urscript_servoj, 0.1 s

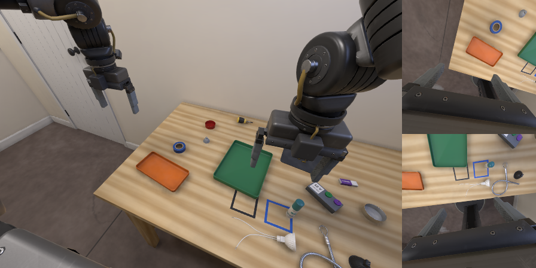R joints 154 7 -126 123 -34 41 -154, 380 -78 1101, 0 0 -100, 0 -100 0, 110. L joints 146 43 -139 102 -78 36 136, 483 409 1096, 0 0 -100, 0 -100 0, 110. Torso joints 677. Base. Camera 131 24 1380, 71 22 -67, 30 -95 0
servoj([2.6797, 0.1243, -2.2039, 2.1395, -0.5962, 0.7134, -2.6939]) # right
rq_move(0) # right
servoj([2.5432, 0.7472, -2.4192, 1.7741, -1.3578, 0.6231, 2.3675]) # left
rq_move(0) # left
set_torso([0.677])
set_base([0.000, 0.000, 0.0000])

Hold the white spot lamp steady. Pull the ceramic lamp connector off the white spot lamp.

servoj([2.6794, 0.1196, -2.2010, 2.1372, -0.5962, 0.7142, -2.6903]) # right
servoj([2.5465, 0.7540, -2.4205, 1.7785, -1.3583, 0.6204, 2.3662]) # left
set_base([0.002, 0.000, -0.0306])
